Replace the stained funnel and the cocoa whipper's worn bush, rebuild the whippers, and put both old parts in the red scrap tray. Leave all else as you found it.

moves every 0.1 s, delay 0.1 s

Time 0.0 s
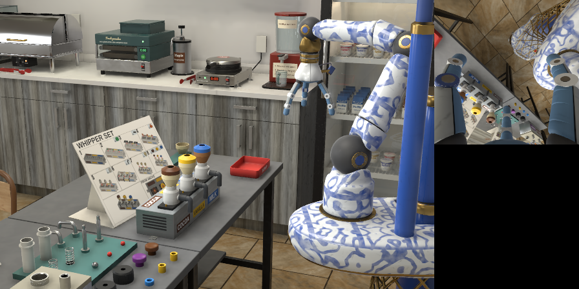C515 R572604736501600500500500400142t500418647i571541647m429541647e634549684

hold
B500499500
B501495498
B501490496
B502485495
B502480494
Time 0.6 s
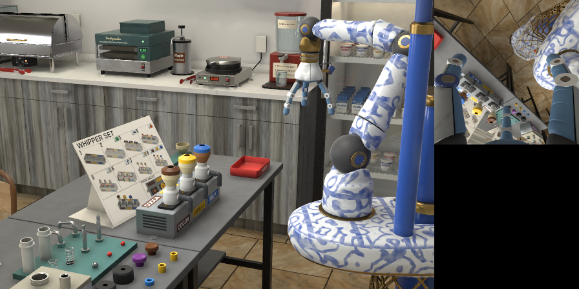C515 R572604738501600500499500400142t500418647i571541647m429541647e634549686

B503475492
B503471490
B504467488
B504462487
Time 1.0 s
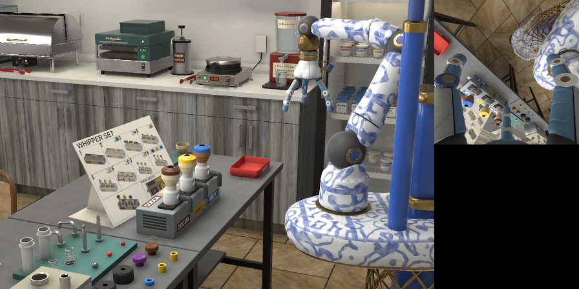C515 R572604749501600500497500400142t500418647i571541647m429541647e633549696

B505458486
B505454484
B505450483
B505448483
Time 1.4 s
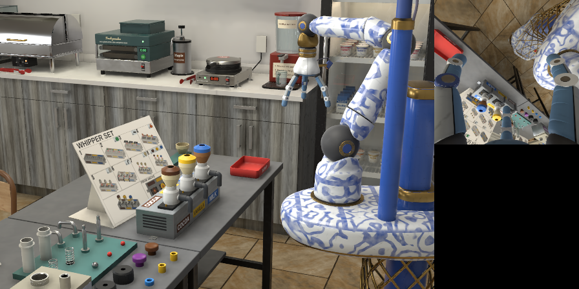C515 R574604768501600500493500400142t500418647i571541647m429541647e633549712

B506445481
B506444480
B506441480
B506440480
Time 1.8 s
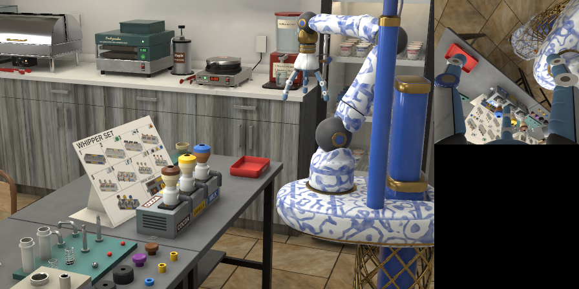C515 R578604792501600499488500401142t500418647i571541647m429541647e633549733

B507440480
B507438479
B506439479
B506438479
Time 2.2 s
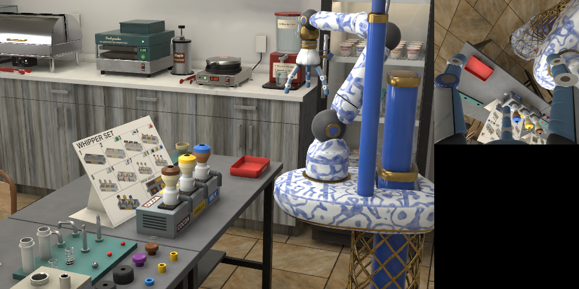C515 R583604819501600499482500402142t500418647i571541647m429541647e635549757

B506441480
B506442480
B506442480
B506445481
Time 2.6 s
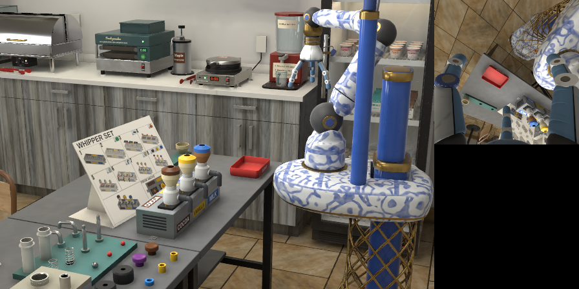C515 R590604845501600499476500403142t500418647i571541647m429541647e638549780

B506447482
B506450483
B505455485
B505457485
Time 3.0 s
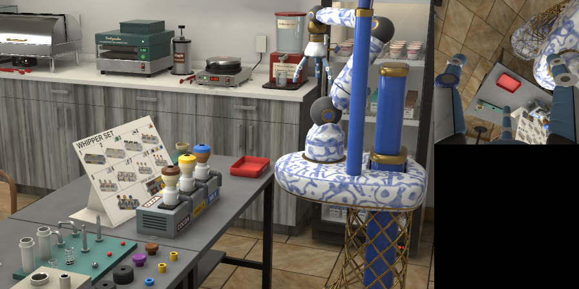C515 R597605869501600499471499404142t500418647i571541647m429541647e642549801

B504461487
B504465488
B503469490
B503474491
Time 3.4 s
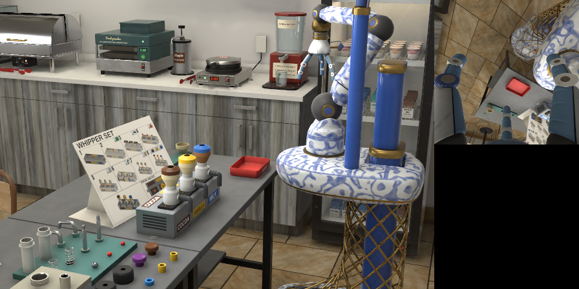C515 R604604885501600499467499406142t500418647i571541647m429541647e646549816

B502479493
B502485495
B501489496
hold
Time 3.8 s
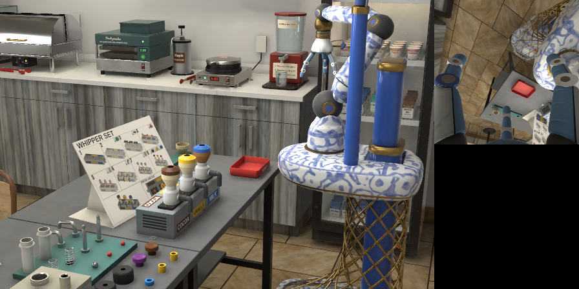C515 R608604895500600499465499406142t500418647i571541647m429541647e648549824

hold
hold
hold
hold
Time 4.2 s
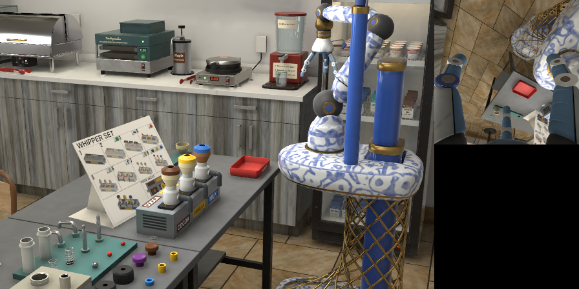C515 R608604896501600499465500406142t500418647i571541647m429541647e649549826

hold
R499500499
R496501496t500506500i495497500m505497500
R492502491500501500500t500512500i490494500m510494500
